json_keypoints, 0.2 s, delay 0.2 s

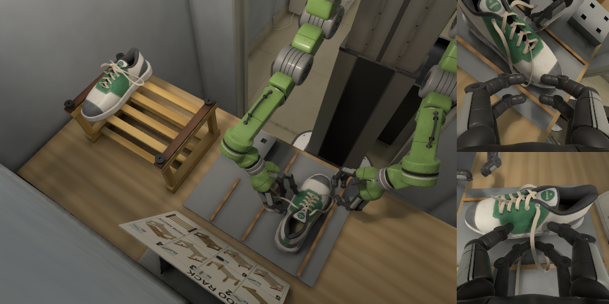R 507 -37 77, 1 68 -73, 100 -2 0, 53, tips 19 -38 147, 18 31 147, -18 9 146, -18 -9 146. L 403 86 88, 21 -54 -82, -79 -59 18, 20, tips 18 18 131, 18 -18 131, -18 -18 131, -18 18 131. Base. Camera 880 50 1024, -39 -30 -87, -55 84 -4
{"right": {"points": [505.1, -119.3, 164.4, 470.0, -36.7, 76.7, 543.1, -37.9, 76.8], "thumb": [18.7, -38.0, 146.5], "index": [18.4, 31.2, 146.7], "middle": [-18.4, 9.1, 146.0], "ring": [-18.4, -9.4, 146.1]}, "left": {"points": [377.7, 150.9, 186.4, 387.1, 74.7, 92.1, 418.7, 98.2, 84.7], "thumb": [18.0, 18.0, 130.7], "index": [18.4, -18.0, 130.6], "middle": [-18.4, -17.7, 130.6], "ring": [-18.4, 17.7, 130.5]}, "base": [0.0, 0.0, 0.000]}

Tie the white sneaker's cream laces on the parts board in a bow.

{"right": {"points": [505.1, -119.3, 164.4, 470.2, -36.8, 76.7, 543.0, -38.0, 76.8], "thumb": [18.8, -37.2, 146.0], "index": [18.4, 30.9, 146.6], "middle": [-18.4, 6.3, 145.6], "ring": [-18.4, -6.5, 145.7]}, "left": {"points": [380.1, 147.1, 179.9, 389.4, 70.8, 85.6, 421.1, 94.3, 78.1], "thumb": [18.0, 17.9, 130.7], "index": [18.4, -18.4, 130.4], "middle": [-18.4, -18.0, 130.8], "ring": [-18.4, 18.0, 130.6]}, "base": [0.0, -0.1, 0.000]}
